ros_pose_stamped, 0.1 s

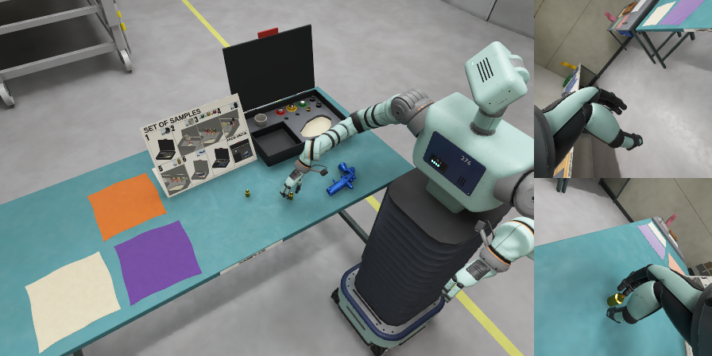R 398 -373 29, -1 0 -100, 100 5 -1, 34, tips 13 16 104, 18 62 105, 3 62 105. L 359 271 303, 0 0 -100, -100 0 0, 50, tips 13 -8 105, 18 -71 105, 4 -71 105. Base. Camera 969 376 1180, -34 -57 -75, -85 52 0
right_pose: {position: {x: 0.3975, y: -0.3731, z: 0.0290}, orientation: {x: -0.689, y: -0.725, z: 0.003, w: 0.003}}
right_gripper: {position: 0.0336}
right_thumb: {thumb_x: 0.0127, thumb_y: 0.0161, thumb_z: 0.1045}
right_index: {index_x: 0.0179, index_y: 0.0621, index_z: 0.1053}
right_middle: {middle_x: 0.0030, middle_y: 0.0625, middle_z: 0.1049}
left_pose: {position: {x: 0.3589, y: 0.2715, z: 0.3034}, orientation: {x: 0.707, y: -0.707, z: -0.001, w: 0.000}}
left_gripper: {position: 0.0499}
left_thumb: {thumb_x: 0.0128, thumb_y: -0.0083, thumb_z: 0.1048}
left_index: {index_x: 0.0176, index_y: -0.0706, index_z: 0.1054}
left_middle: {middle_x: 0.0036, middle_y: -0.0710, middle_z: 0.1052}
base: {forward: 0.0000, left: 0.0000, turn_left: 0.000}

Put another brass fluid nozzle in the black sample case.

right_pose: {position: {x: 0.3974, y: -0.3732, z: 0.0293}, orientation: {x: -0.689, y: -0.724, z: 0.003, w: 0.002}}
right_gripper: {position: 0.0299}
right_thumb: {thumb_x: 0.0126, thumb_y: 0.0190, thumb_z: 0.1045}
right_index: {index_x: 0.0179, index_y: 0.0591, index_z: 0.1053}
right_middle: {middle_x: 0.0030, middle_y: 0.0605, middle_z: 0.1049}
left_pose: {position: {x: 0.3587, y: 0.2715, z: 0.3036}, orientation: {x: 0.707, y: -0.707, z: 0.000, w: 0.000}}
left_gripper: {position: 0.0500}
left_thumb: {thumb_x: 0.0130, thumb_y: -0.0081, thumb_z: 0.1048}
left_index: {index_x: 0.0176, index_y: -0.0702, index_z: 0.1053}
left_middle: {middle_x: 0.0036, middle_y: -0.0708, middle_z: 0.1052}
